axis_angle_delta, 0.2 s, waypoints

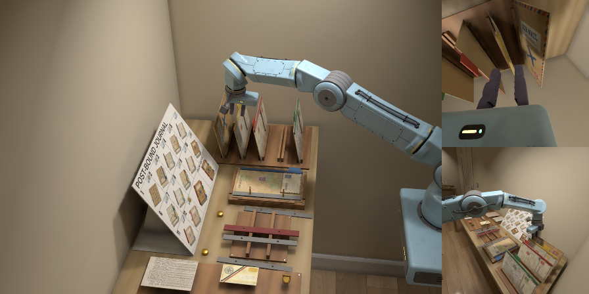R 740 -305 186, 13 -16 -98, 99 -2 13, 26. Base. Camera 455 1249 1240, 17 -78 -61, -98 -17 -5

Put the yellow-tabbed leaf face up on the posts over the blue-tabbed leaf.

position: 0.0 0.2 -2.0; rotation: 0.20 0.61 0.77 0.4
base: 0.0 -0.1 0.0
